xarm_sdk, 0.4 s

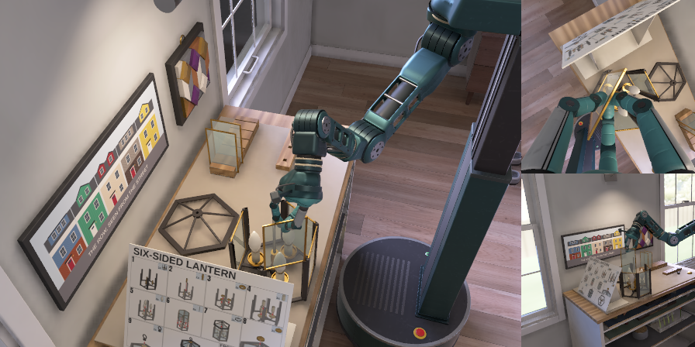R 368 542 1187, 28 22 -94, 51 -86 -5, 0, tips 0 -10 153, 6 3 152, -6 4 151. Base. Camera 174 1265 2116, 23 -66 -71, -95 -30 -3
arm.set_servo_cartesian([367.9, 541.9, 1186.9, -177.2, -20.6, 29.8])
arm.set_gripper_position(0)
arm.move_thumb(0.0, -10.3, 152.6)
arm.move_index(5.6, 3.2, 151.9)
arm.move_middle(-6.3, 3.7, 150.7)
base.move(0.0, 0.0, 0.0)

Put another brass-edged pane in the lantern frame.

arm.set_servo_cartesian([367.9, 541.1, 1176.1, -177.2, -20.5, 29.8])
arm.set_gripper_position(75)
arm.move_thumb(0.0, 10.6, 140.7)
arm.move_index(-17.1, -9.6, 134.2)
arm.move_middle(11.7, -7.4, 136.7)
